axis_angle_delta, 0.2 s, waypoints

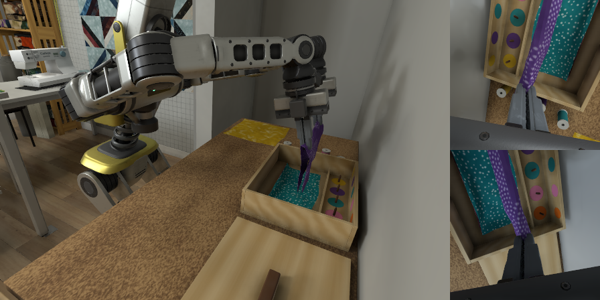R 586 -74 1007, 29 -2 -96, 95 -5 29, 2. L 597 123 1006, 28 -1 -96, -96 5 -28, 2. Base. Camera 610 -636 1241, -34 83 -44, 91 40 5

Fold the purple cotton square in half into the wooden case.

right position: 2.6 -0.5 -3.6; rotation: 0.11 0.99 -0.04 3.6; gripper: 0.2
left position: 2.6 -0.5 -3.5; rotation: 0.00 1.00 0.01 3.2; gripper: 0.1
